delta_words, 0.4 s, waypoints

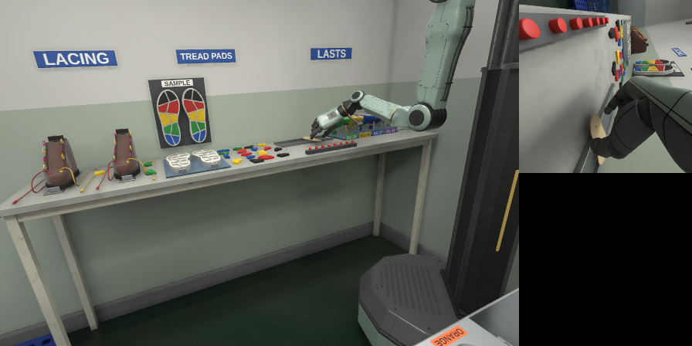R 294 252 1350, -29 71 64, -92 -1 -40, 35, tips 19 19 149, 20 93 150, 8 52 90, -13 48 80. Base. Camera 1111, -2 31 95, 100 7 0

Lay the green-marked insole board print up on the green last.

R left 4 down 14 away 9 ccw 1 tipleft 1 close 1t500500500i500499500m500500500r500500500 B500500500
